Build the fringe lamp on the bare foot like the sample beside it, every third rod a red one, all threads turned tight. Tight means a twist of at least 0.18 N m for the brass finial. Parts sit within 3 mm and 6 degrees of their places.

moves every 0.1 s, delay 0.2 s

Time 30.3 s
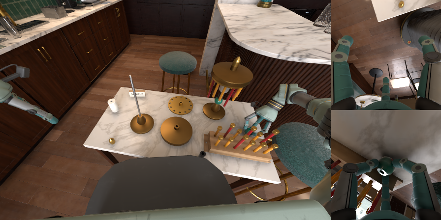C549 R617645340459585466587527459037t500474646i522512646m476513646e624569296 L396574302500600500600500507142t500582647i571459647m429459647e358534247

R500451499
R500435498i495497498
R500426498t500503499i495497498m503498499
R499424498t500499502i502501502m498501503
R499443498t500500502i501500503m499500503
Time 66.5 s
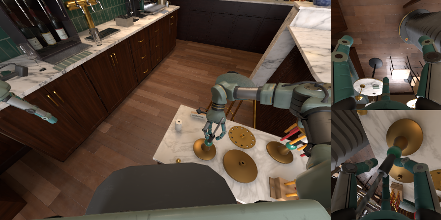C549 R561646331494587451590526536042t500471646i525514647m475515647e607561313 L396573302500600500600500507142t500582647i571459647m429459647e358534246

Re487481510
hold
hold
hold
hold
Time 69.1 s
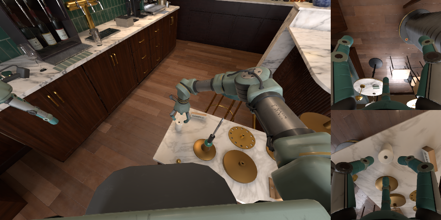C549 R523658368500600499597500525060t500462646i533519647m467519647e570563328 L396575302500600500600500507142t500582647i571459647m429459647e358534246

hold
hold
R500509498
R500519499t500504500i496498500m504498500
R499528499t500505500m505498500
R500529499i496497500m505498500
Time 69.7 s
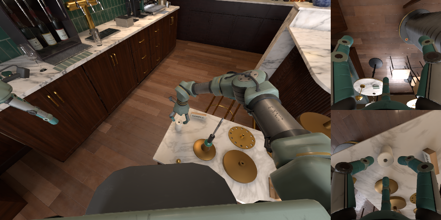C549 R523661368500600500597500525060t500462646i533519647m467519647e569565328 L396575302500600500600500507142t500582647i571459647m429459647e358534246

R500521498t500505500i496497500m505497500
Rt500505500i496497500m505497500
Rt500505500i496498500m505497500
Rt500504500i496498500m505497500
Rt500501500i498499499m503498499
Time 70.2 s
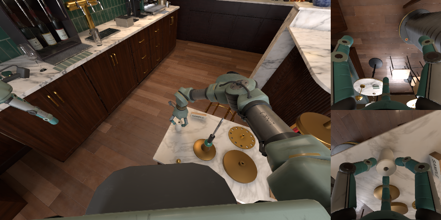C549 R523669368500600500597500525044t500470646i527515647m474515647e566571327 L396575302500600500600500507142t500582647i571459647m429459647e358534245

Rt500505498i492496497m508495497
Rt500509496i487493494m513492494
Rt500511496i486492494m515492493
Rm514492494
hold
Ri486494495
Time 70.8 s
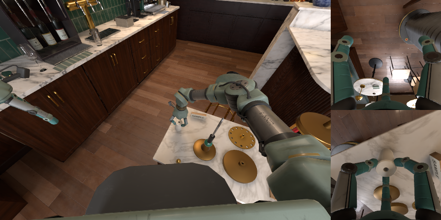C549 R523670368500600500597500525040t500472646i525513646m476514646e566571327 L396575302500600500600500507142t500582647i571459647m429459647e358534246

R501499499
R501497499
R501486499
R501471498
R503452498
R505437496
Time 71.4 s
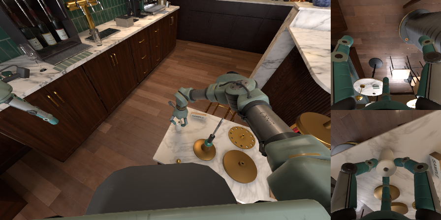C549 R523667368500600500597500525040t500472646i525514646m476514646e567569327 L396575302500600500600500507142t500582647i571459647m429459647e358534245

R508429493
R510426490
R513427486
R516428483
R520429480499502500500
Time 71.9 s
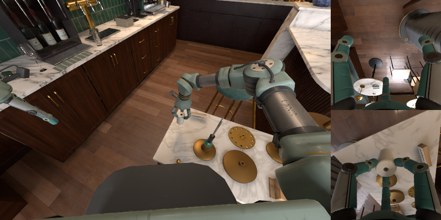C549 R525642366500600500597500525040t500472646i525514646m476514646e576550328 L396575302500600500600500507142t500582647i571459647m429459647e358534246

R523431477499503500500
R526433474499505500500e532452480
R528435471499505500500
R530438469499505500500
R532439467499505500500
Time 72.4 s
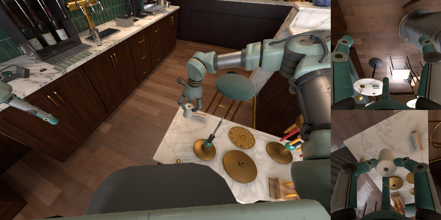C549 R533616357500600500598500521040t500472646i525514646m476514646e589531321 L396575302500600500600500507142t500582647i571459647m429459647e358534246

R533441466500505500500
R534441466500504500500
R534442466500504500500i487496496m514491494
R535442466499504500500
R535442465499504500500
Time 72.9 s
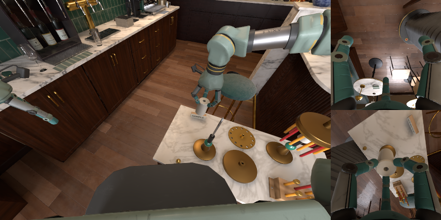C549 R546593345499600500599501515040t500473646i525513646m475515647e604517308 L396574302500600500600500507142t500582647i571459647m429459647e358534246

R534445465499504500500
R533462465499504500500
R531484468499504500500
R523507476i487497496
R514521486e512510493
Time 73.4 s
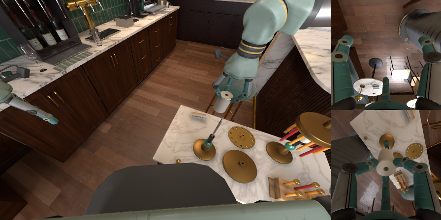C549 R559575333499600500600501509040t500473646i524513646m475514647e617510292 L396574302500600500600500507142t500582647i571459647m429459647e358534246

R506521494500501499500e504508501
hold
hold
R500500498500500500500
hold
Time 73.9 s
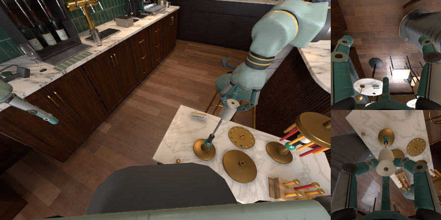C549 R562581329500600499600500508040t500473646i524513646m475515647e620513290 L396574302500600500600500507142t500582647i571459647m429459647e358534246

hold
R501499499
R501501499501500500500
R500503499
R500505499502500500500
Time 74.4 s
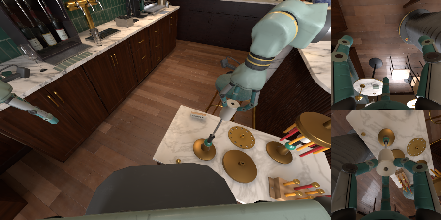C549 R562582329499600499600501508040t500473646i524513646m475515647e620513291 L396574302500600500600500507142t500582647i571459647m429459647e358534246

R499506498t500509497i486497496
R500506498
R500507498
R501507499
R501507499
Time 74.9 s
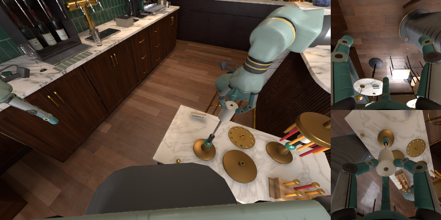C549 R562584329500600501600500508040t500473646i523514646m474514647e621514291 L396574302500600500600500507142t500582647i571459647m429459647e358534246

R501507499
R500507499
R500507498
R500506498
R501506498
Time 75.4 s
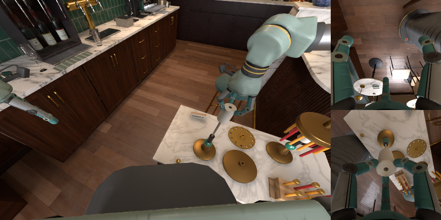C549 R562587329500600501600500508040t500473646i523514646m474514647e621516292 L396574302500600500600500507142t500582647i571459647m429459647e358534246

R501506499
Ri488496495m517492493
hold
hold
hold
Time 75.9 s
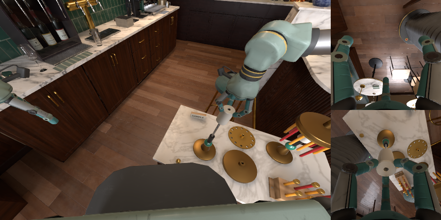C549 R562590329499600501600500508040t500473646i523514646m474515647e621517292 L396574302500600500600500507142t500582647i571459647m429459647e358534246

R501499498
hold
R501501498
R500512499
R500526499
R500541499
R500551498
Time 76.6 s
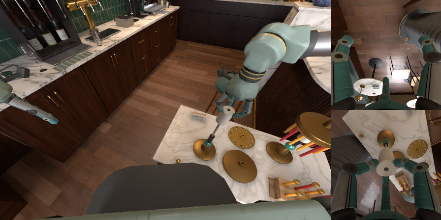C549 R562593329500600501600500508040t500473646i523514646m474515647e621519293 L396574302500600500600500507142t500582647i571459647m429459647e358534246

R501557498
R501558498e499536516
R501554497e498536515
R501546497
R501534497
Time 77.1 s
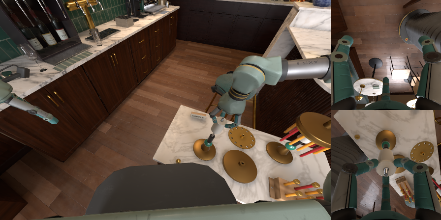C549 R561614329500600501600500508040t500473646i524514646m475515646e621530299 L396574302500600500600500507142t500582647i571459647m429459647e358534246

R501524497501500500500t499506498i490497497m512494496
R501514498t500502499i497499499m504498499
R501508498t500499500i500501500m499500500
Rt500498500i501501500m498501500
Rt500497500i502502500m497501500
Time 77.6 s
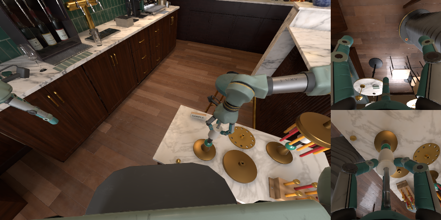C549 R561624329500600501600500508042t500472646i526514646m474516647e620537301 L396574302500600500600500507142t500582647i571459647m429459647e358534246

Rt500496500i503503500m496502500
Rt500492500i506505500m494503500
hold
Ri504502500
R500496499
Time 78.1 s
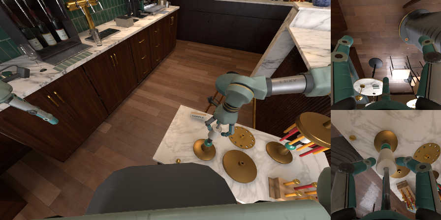C549 R561624329500600501600500508057t500464646i531518646m468519647e620537301 L396574302500600500600500507142t500582647i571459647m429459647e358534246

R500484499
R501469499
R501450499t500499501
R501435499
R501426499
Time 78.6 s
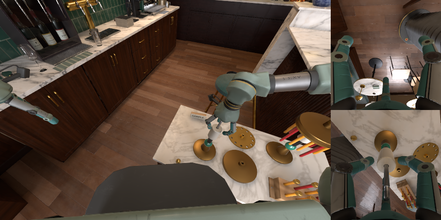C549 R562617329500600501600500508060t500462646i533519646m467519647e621534299 L396574302500600500600500507142t500582647i571459647m429459647e358534246

R505426500500501500500t500504500i497498500m504498500
R518444504499504500500t500511500i490495500m509494500
R533468509499507500500t500504499i496498499m505497499
R544502513499510500500t500503500i498499500m502499500e517508481
R550529514499511500500t500501500i500499500m501499500
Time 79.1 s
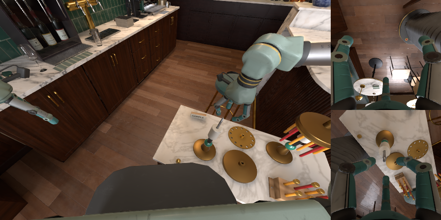C549 R565593331500600501600500505046t500469647i527516646m473516647e624523292 L396575302500600500600500507142t500582647i571459647m429459647e358534246

R550548515500511500500t500507499i494496499m506496499e518534489
R550556515500511500500t500503500i498499500m502498500e517540491
R549559514500511500500t500501500e515538491
R549559514500511499500t500505499i495497499m506497499
R548559513500511499500t500501500i499499500m501500500e508536496
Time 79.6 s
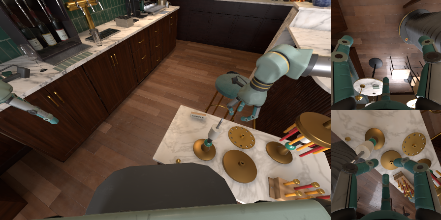C549 R584609337499600500600501490040t500472646i525514646m476513646e631534286 L396575302500600500600500507142t500582647i571459647m429459647e358534246

R548558514501510499500t500503499i497498499m504498499e505535499
R548558514501510500500t500498501i501501501m498501501e503531500
R549558514501510500500
R549559514500511500500
R548558514500511500500
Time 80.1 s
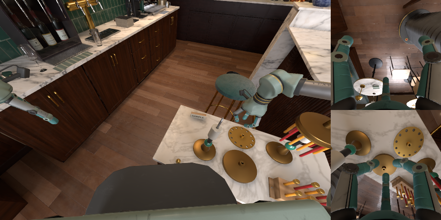C549 R602632343499600500597501476036t500474647i523513646m478513646e634546285 L396574302500600500600500507142t500582647i571459647m429459647e358534246

R548558514500511499500
R547558514501511499500
R545559513501510499500
R541558512501509500500
R531554508501507500500
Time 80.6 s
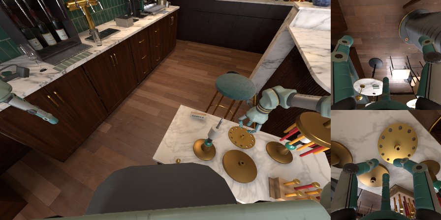C549 R621655349500600499593500462037t500473647i523514646m477513647e630558290 L396574302500600500600500507142t500582647i571459647m429459647e358534246

R519546505
R508530502
R503516500
hold
hold
